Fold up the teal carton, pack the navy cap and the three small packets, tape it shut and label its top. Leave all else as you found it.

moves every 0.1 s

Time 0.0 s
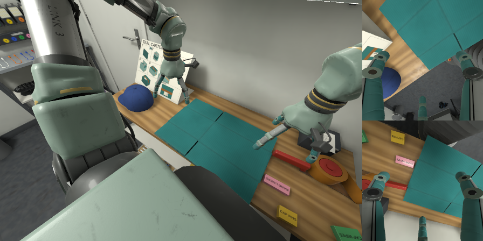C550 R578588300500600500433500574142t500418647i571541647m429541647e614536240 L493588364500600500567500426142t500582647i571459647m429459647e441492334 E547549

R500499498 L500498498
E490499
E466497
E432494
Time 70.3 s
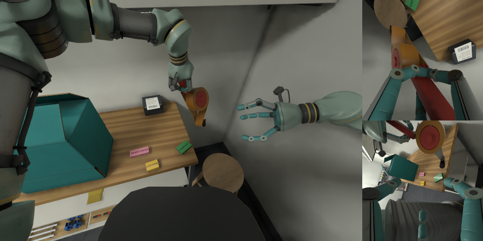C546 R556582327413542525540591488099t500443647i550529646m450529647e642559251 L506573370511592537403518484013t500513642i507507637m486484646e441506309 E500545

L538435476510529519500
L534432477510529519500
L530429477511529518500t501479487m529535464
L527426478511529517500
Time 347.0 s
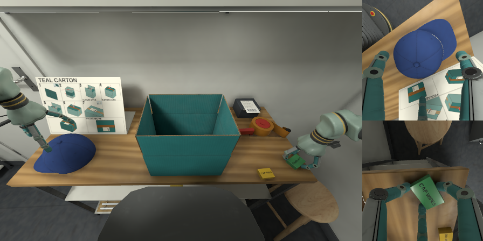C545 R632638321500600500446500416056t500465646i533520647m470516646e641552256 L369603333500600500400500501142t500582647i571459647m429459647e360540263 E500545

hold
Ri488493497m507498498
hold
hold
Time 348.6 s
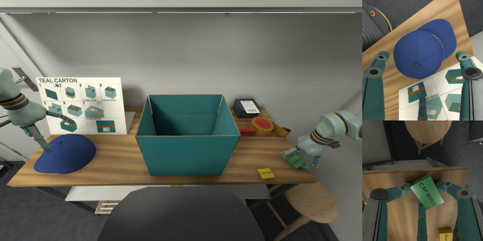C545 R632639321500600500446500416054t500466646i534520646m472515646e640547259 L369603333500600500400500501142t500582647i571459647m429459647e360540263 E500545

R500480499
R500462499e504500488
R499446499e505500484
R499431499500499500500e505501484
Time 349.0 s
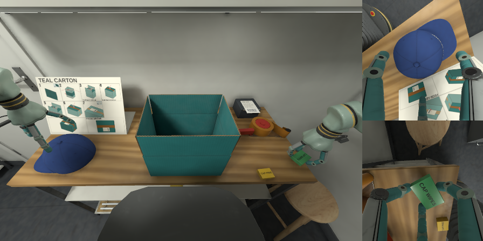C545 R632627321501600500446500416054t500466646i534520646m472515646e641546255 L369603333500600500400500501142t500582647i571459647m429459647e360540263 E500545

R500421499500497500500e503497489
R500416499500494500500
R499415499499490500500
R494418499499486500500
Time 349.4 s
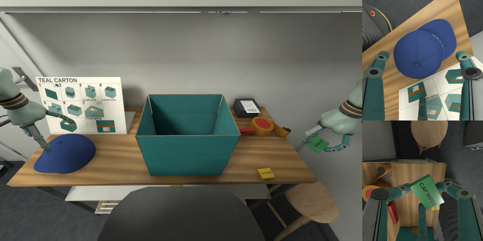C545 R632605321501600501450501413054t500466646i534520646m472515646e642544251 L369603333500600500400500501142t500582647i571459647m429459647e360540263 E500545

R485424499499483500500
R470436501500481500500
R455449502500480500500
R439463504499480500500t500505499i487493497m507502498
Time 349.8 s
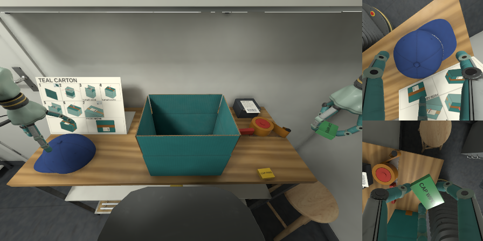C545 R623582322501600501471501404054t500466646i534520646m472515646e640536254 L369603333500600500400500501142t500582647i571459647m429459647e360540263 E500545

R428472505499480500500
R421477506499480500500e479472535
R418479506500481501500e475472538
R418480506500481501500
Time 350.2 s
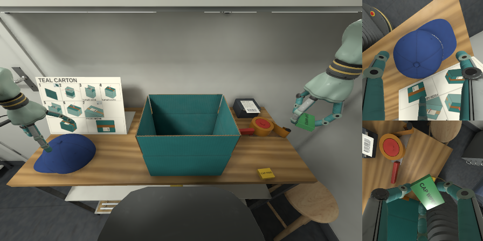C545 R599575325501600500492500400054t500467646i534521647m472516645e635528264 L369603333500600500400500501142t500582647i571459647m429459647e360540263 E500545

R418480506500481501500
R418480506500480501500
R417481506500480501500
R417481506500480501500
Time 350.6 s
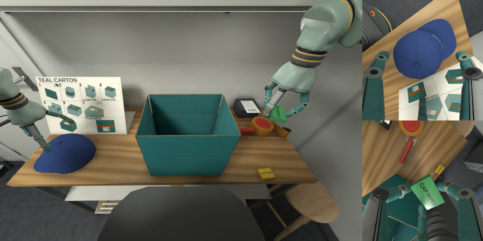C545 R573569328501600500513500401054t500467646i534521647m472516645e624520277 L369603333500600500400500501142t500582647i571459647m429459647e360540263 E500545

R417481506500480501500
R418482506500480501500
R419487505500480501500
R421500503500480500500
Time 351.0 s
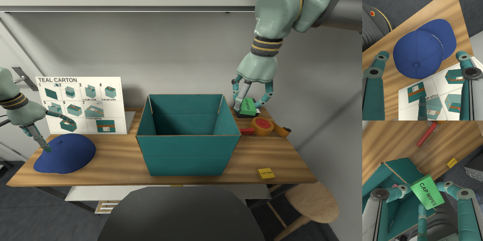C546 R547564331501600500534500406054t500467646i534521647m472516645e608513291 L369603333500600500400500501142t500582647i571459647m429459647e361540262 E500545

R424514501500481500500
R427528500500484501500
R428537500500488501500
R430542499500493501500
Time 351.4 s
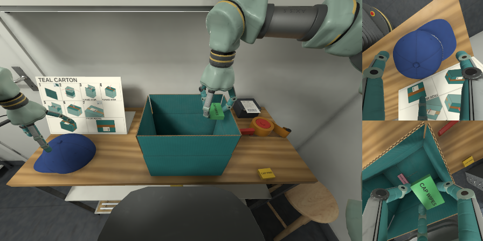C546 R524572332501600500549499413054t500467646i534521647m472516645e591514303 L369603333500600500400500501142t500582647i571459647m429459647e361540262 E500545

R433546498
R442551497500498500500
R454558496500499498500t500503499i486493496
R469566496500500497500
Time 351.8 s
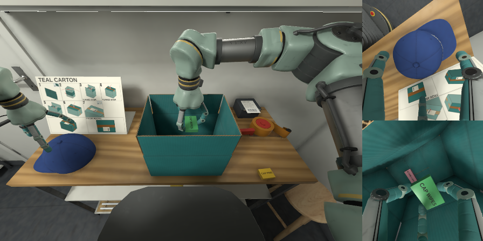C546 R506589331503600499551498414054t500467646i534521647m472516645e574523313 L369603333500600500400500501142t500582647i571459647m429459647e361540262 E500545

R482573495501500495500
R492578495501500495500
R498580494501500494500
R500577494500500494500
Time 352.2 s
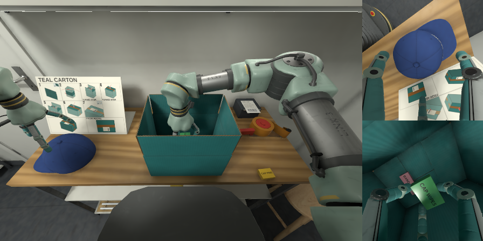C546 R503614330509600500551495414054t500467646i533521647m472516645e566537319 L369603333500600500400500501142t500582647i571459647m429459647e361540262 E500545

R501569495500500495500
R501557496
R501545497
R501531498
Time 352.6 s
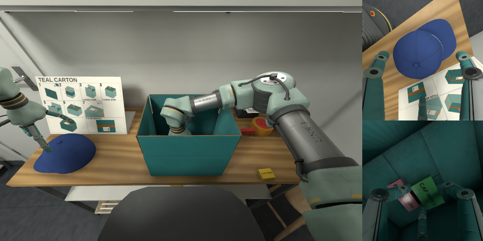C546 R503630329512599499551493414054t500467646i533521647m472516645e562549321 L369603333500600500400500501142t500582647i571459647m429459647e361540262 E500545

R501520499
R501510499
hold
R501501499
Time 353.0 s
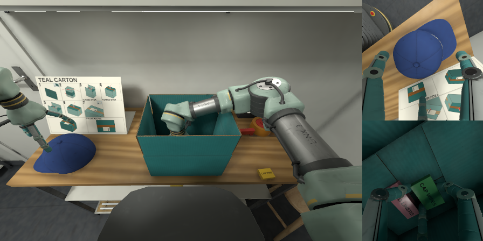C546 R503636330512599499551493414054t500467646i533521647m472516645e561553321 L369603333500600500400500501142t500582647i571459647m429459647e361540262 E500545

hold
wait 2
R502498498t500502499i490495497m505501499
R502494498t500501500i496498499m502500500
R502478498t500499500i501500500m499500500
